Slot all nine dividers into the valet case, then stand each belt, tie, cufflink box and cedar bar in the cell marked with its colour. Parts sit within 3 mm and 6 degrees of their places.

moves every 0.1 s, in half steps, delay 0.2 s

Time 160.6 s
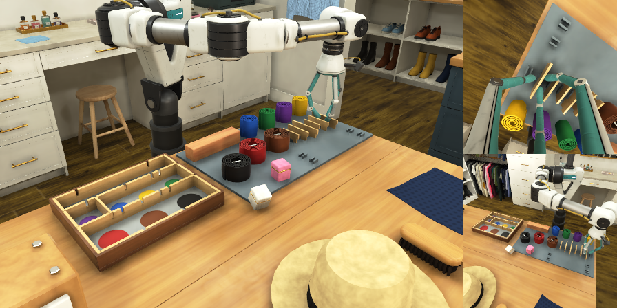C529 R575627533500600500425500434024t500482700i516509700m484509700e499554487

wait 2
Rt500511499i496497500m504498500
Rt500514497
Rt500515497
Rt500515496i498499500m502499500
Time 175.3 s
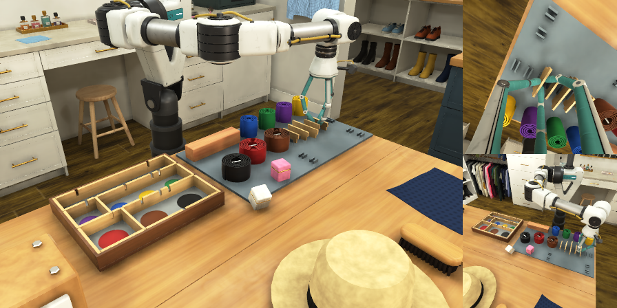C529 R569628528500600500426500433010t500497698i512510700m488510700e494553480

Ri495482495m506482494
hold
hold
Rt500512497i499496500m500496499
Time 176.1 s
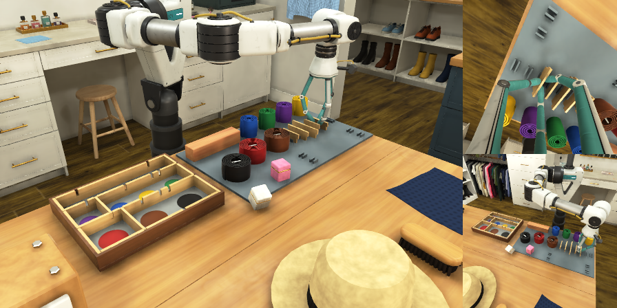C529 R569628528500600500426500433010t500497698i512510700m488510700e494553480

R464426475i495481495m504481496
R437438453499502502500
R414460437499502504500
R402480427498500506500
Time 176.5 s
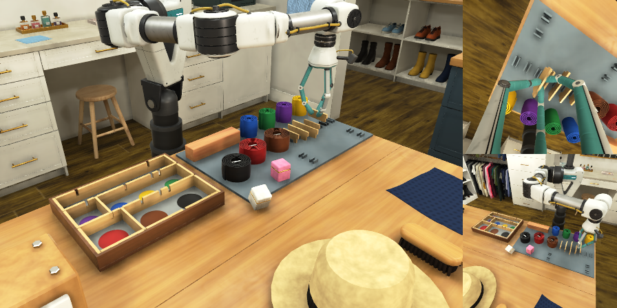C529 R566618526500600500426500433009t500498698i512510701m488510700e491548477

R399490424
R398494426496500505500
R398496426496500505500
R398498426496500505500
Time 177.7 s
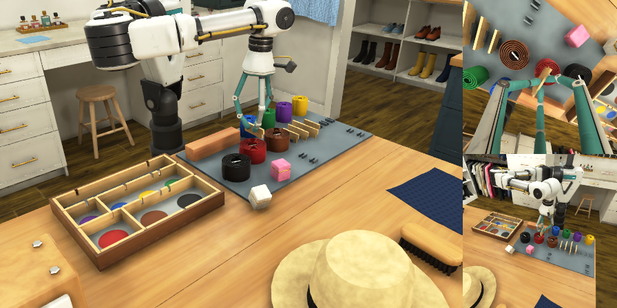C529 R513613484494600495426493433009t500497698i512509700m488509700e440546446

R398496426496500505500
R398496426496500505500
R398496426496500505500
R399498424496500505500
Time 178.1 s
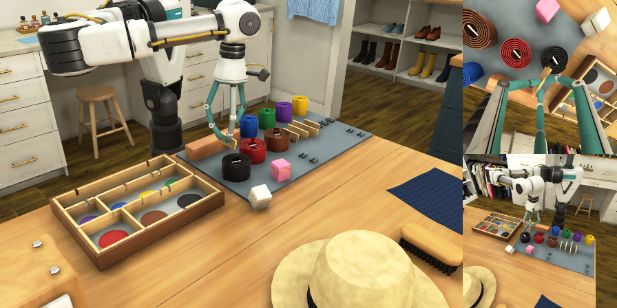C529 R495613470492599493426490434009t500497698i512509700m488509700e418548443

R399498424496500505500
R398498426496500505500
R399498427496500505500
R399498427496500505500
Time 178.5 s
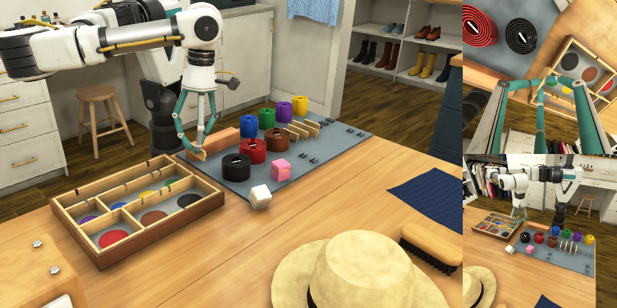C529 R477613455490599491426487434009t500497698i512509700m488509700e397551445

R400500426496500505500
R404504428496500505500
R411510435
R433520452
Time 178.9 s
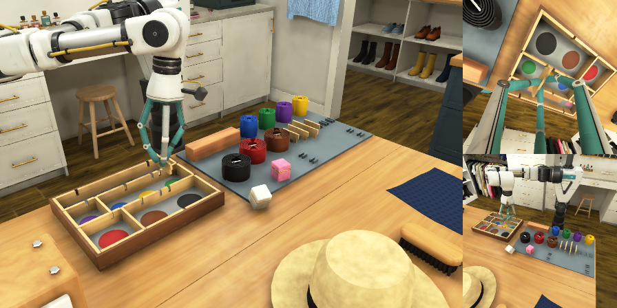C529 R458613441488599490427484434009t500497698i512509700m488509700e379553450

R459528471
R480522489
hold
hold
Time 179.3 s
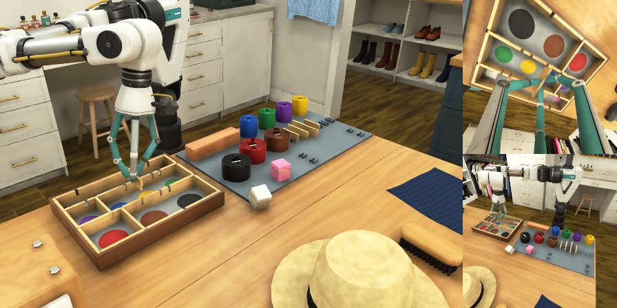C529 R445617431487599489427483434009t500497698i512509700m488509700e369555456

hold
hold
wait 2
R502500504499498502500
R503502503499498504500
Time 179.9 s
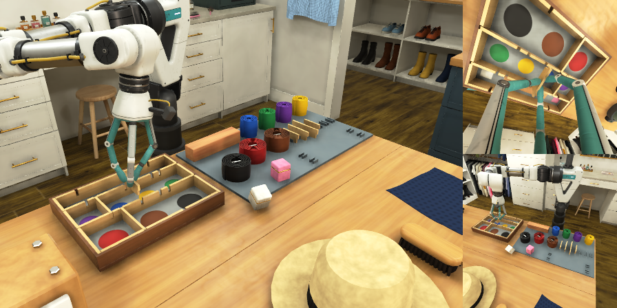C529 R444618430487598488427482434009t500497698i512509700m488509700e368555456

R505506504501498506500
R504508501503498505500
R502508501505498507500
R502508501508500506500
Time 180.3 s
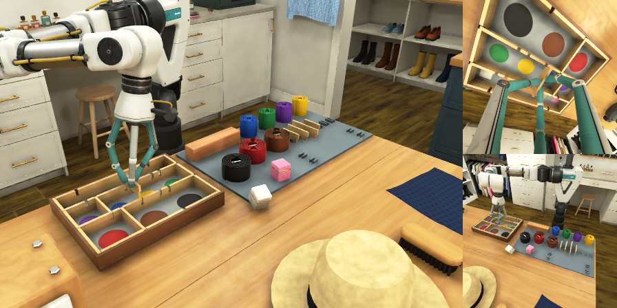C529 R445619430485598488428481433009t500497698i512509700m488509700e369555456

R500508503506500505500
R500510503
R497510503
R497510503
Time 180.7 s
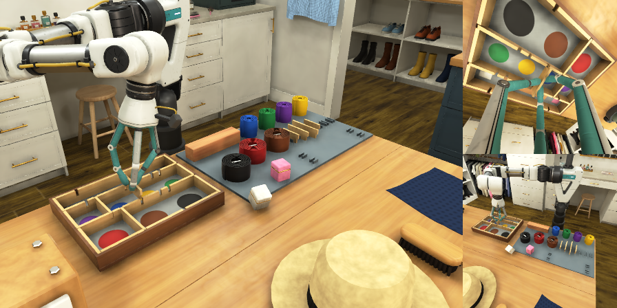C529 R445621430481598492429481432009t500497698i512509700m488509700e372555454

R500510503
R503506500
R503504500497500497500
R499504504489500491500
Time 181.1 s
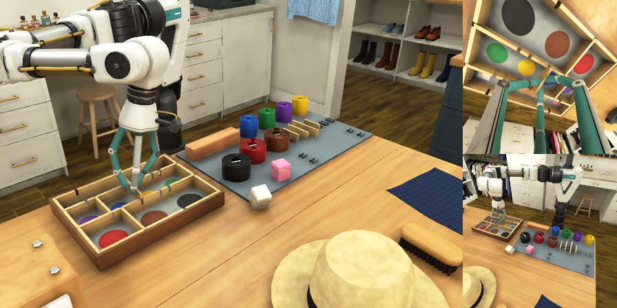C529 R445623430481598492429481432009t500497698i512509700m488509700e372555454

R495506509486500489500e464508522
R494508511t500509497i500497499m501497499e470508517
R496510507495500496500t500514494i499495498m502496499e484506510
R499510504t500518492i499492497m503493498e493502505
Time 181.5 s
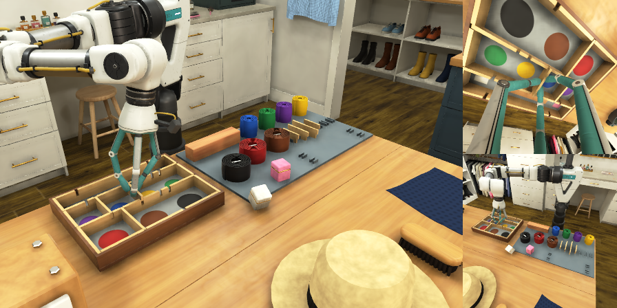C529 R445625430483598489429480433009t500497698i512509700m488509700e369556456

R499510504t500519492i498488497m504489498e495502503
R497510503t500519491i497484496m504485497e496502502
R499508502i495481496m505482496e496502502
Re496500502
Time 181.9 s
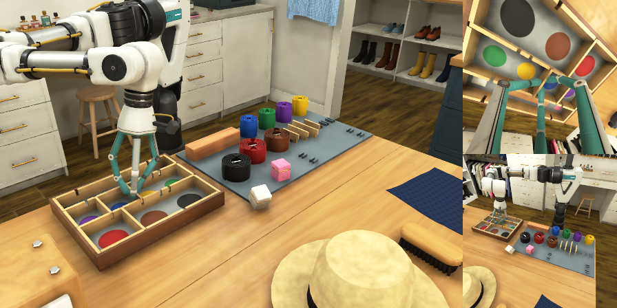C529 R445627430486598486428480433010t500499697i512511700m488511700e367557457

hold
hold
hold
R500500503t500503499i500498500m500498500
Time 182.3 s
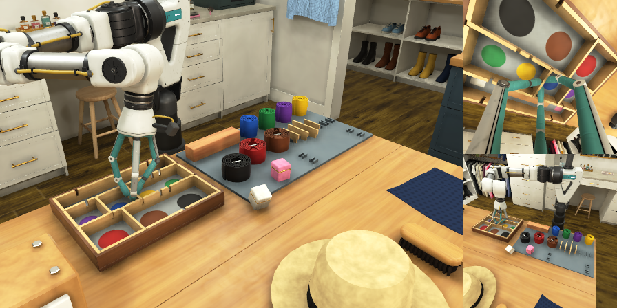C529 R445628430486598486428480434009t500498697i512510700m488509700e367557457

Rt500501500i500499500m500499500
R500498503t500499500i501500500m499500500
R500496503t500499500i502500500m498500500
Rt500498500m498500500
R500490503t500498500i503501500m497501500
R500472500t500490500i506501499m495501499
R501452493501500498500t500489501i504500499m496500499
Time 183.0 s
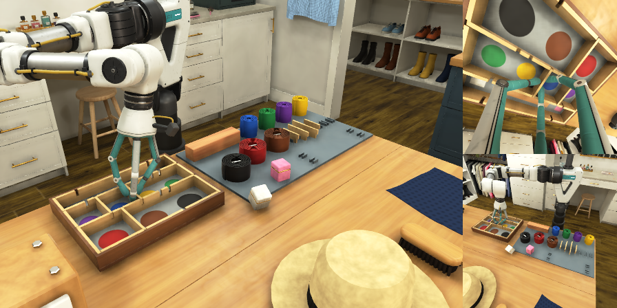C529 R445628430486598486428480433014t500495698i513512700m487511700e367557457

R506444461505502497500i502498500m499498500
R511448426509502492500t500496501i498497500m502498500
R517468397515502489500m502498500
R517484392516502487500t500499501
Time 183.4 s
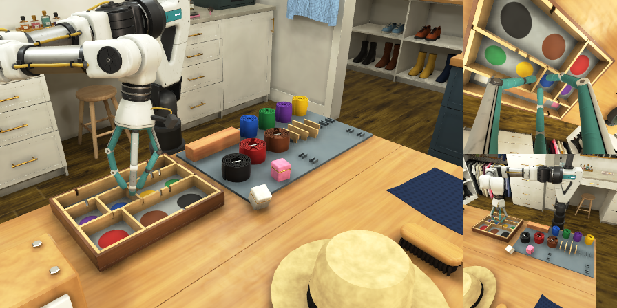C529 R445622428487598487428482433026t500484698i518511699m482511700e368556456

R513504412510502490500
R509514442505500494500
R504512473
hold
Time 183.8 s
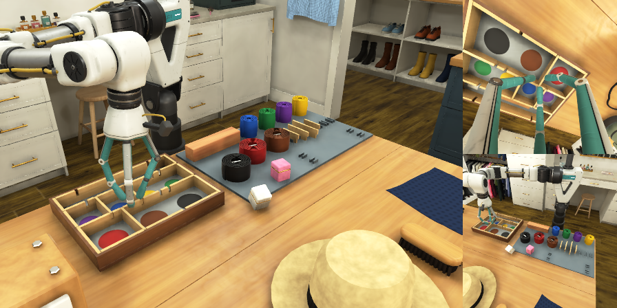C529 R449618410494600497426493433024t500482699i516509699m484509700e374556453

hold
hold
hold
hold
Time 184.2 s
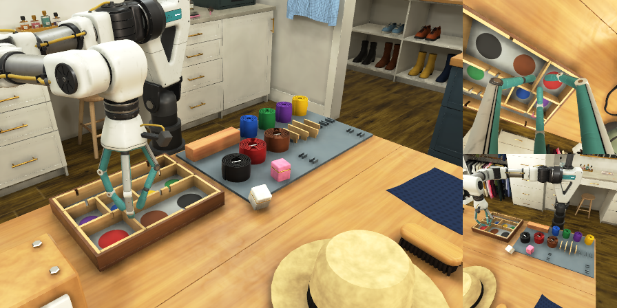C529 R450620406495600497426494433024t500482700i516509699m484509700e376556452

hold
R497510500501500493500
R496524499501498486500
R493534499501498486500
R494532501
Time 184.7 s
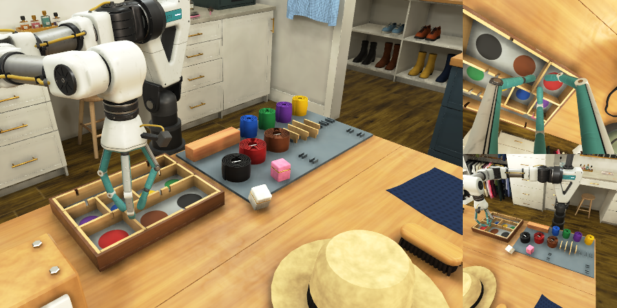C529 R450621406497600497426496433024t500482700i516509699m484509700e375556452

R500520503
hold
hold
hold
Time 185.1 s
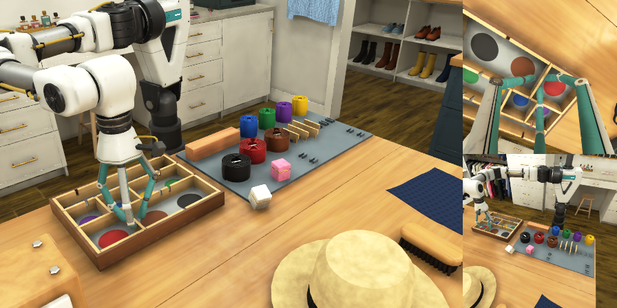C529 R450627406502600498426500432024t500482700i516509699m484509700e372556454

hold
hold
Rt500514498i495497500m505497500
hold
Rt500514497
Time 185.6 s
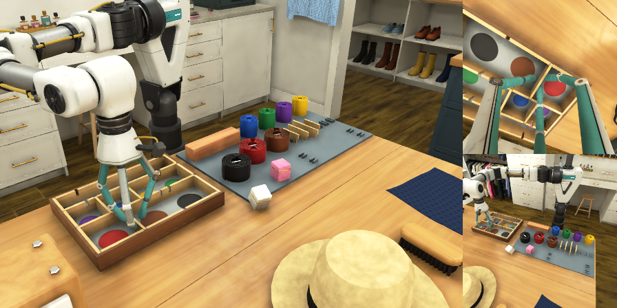C529 R450627406502600498426500432023t500483699i516509699m484509700e372556454

Rt500514496
Rt500515495i497496499m503497498
Ri496494499m503495498
Ri496492498m504492497
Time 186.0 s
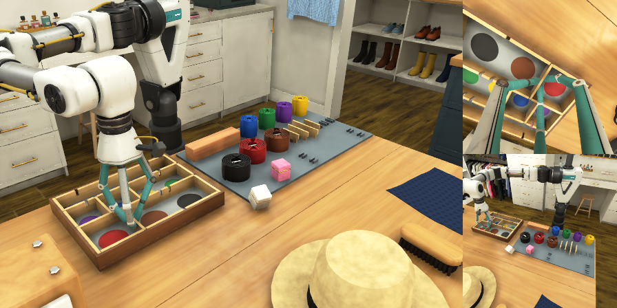C529 R450627406502600498426500432011t500494698i512509700m488509700e372556454

Ri495489498m505490497
Ri495487497m505488496
hold
hold
hold
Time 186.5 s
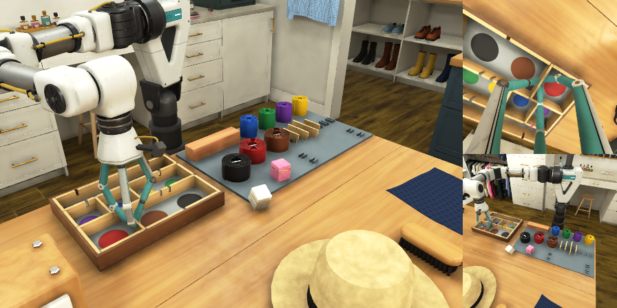C529 R450627406502600498426500432009t500495698i512507700m488507699e372556454

hold
R497502503
R499506502
R500508503
R500510503
R499510502
R499510502i500499500m500499501
